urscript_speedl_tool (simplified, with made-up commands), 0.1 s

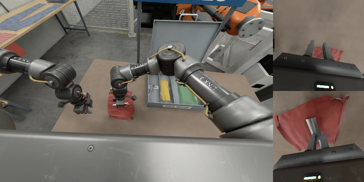R -110 614 269, -10 99 -1, 7 -1 -100, 15. L -287 552 210, 1 100 0, -7 0 100, 29. Base. Head 2 58. Camera 1491, 0 85 53, 100 0 0

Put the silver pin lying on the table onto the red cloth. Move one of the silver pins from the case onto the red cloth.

right: speedl(in_tool([-0.021, 0.002, 0.049, 0.00, 0.00, 0.00]), a=5)
right: rq_move(255)
left: speedl(in_tool([0.019, -0.015, -0.001, 0.00, 0.00, 0.00]), a=5)
left: rq_move(188)
set_base([0.000, 0.000, 0.00])
set_head([0.00, 0.00])
